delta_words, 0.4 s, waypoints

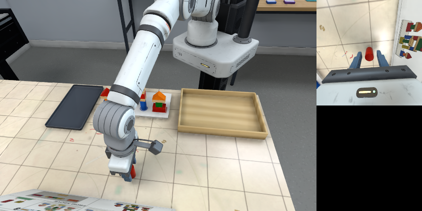R -106 528 268, 0 100 1, -14 1 -99, 45. Base. Camera 566, -3 71 71, 100 4 0

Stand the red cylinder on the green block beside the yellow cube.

R right 0 close 43 B500500500
